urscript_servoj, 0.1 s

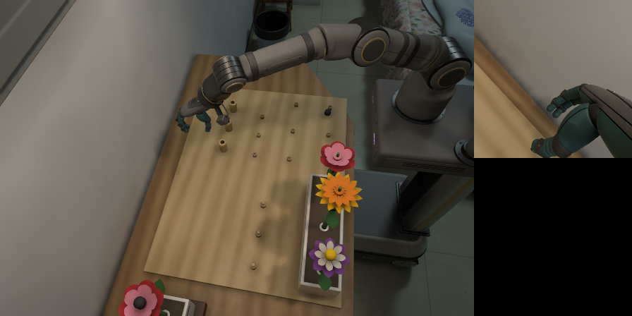R joints -17 57 16 40 -32 52 32, 669 233 175, 0 0 -100, 100 4 0, 44, tips 13 11 104, 20 68 105, 6 68 105. Torso joints 573. Base. Camera 415 735 878, 16 -51 -85, -98 -18 -7
servoj([-0.3027, 0.9929, 0.2740, 0.6897, -0.5605, 0.9117, 0.5643])
rq_move(117)
set_thumb([0.013, 0.011, 0.104])
set_index([0.020, 0.068, 0.105])
set_middle([0.006, 0.068, 0.105])
set_torso([0.573])
set_base([0.000, 0.000, 0.0000])

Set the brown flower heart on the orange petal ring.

servoj([-0.1907, 1.0506, 0.2764, 0.6677, -0.5340, 0.8476, 0.4831])
rq_move(116)
set_index([0.020, 0.067, 0.105])
set_middle([0.006, 0.067, 0.105])
set_base([0.000, 0.000, 0.0001])
